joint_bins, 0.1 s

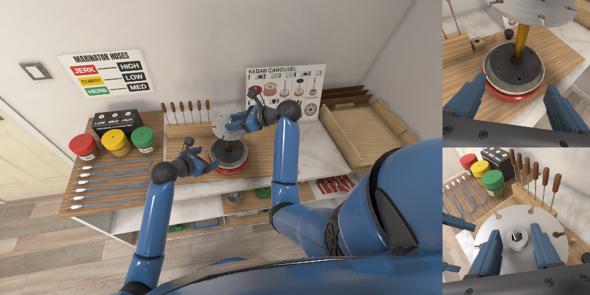R joints 21 15 115 50 -97 133, 577 -228 1160, 57 59 -57, 73 -69 1, 43. L joints -27 5 110 27 -66 150, 511 -108 1076, 45 -70 -56, -84 -54 0, 85. Torso joints 793. Base. Camera 100 -23 1709, 56 -19 -81, -32 -95 0

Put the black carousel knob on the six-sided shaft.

135 131 128 130 125 130 124 128 128 128 128 128 128 230 128 128 128 128
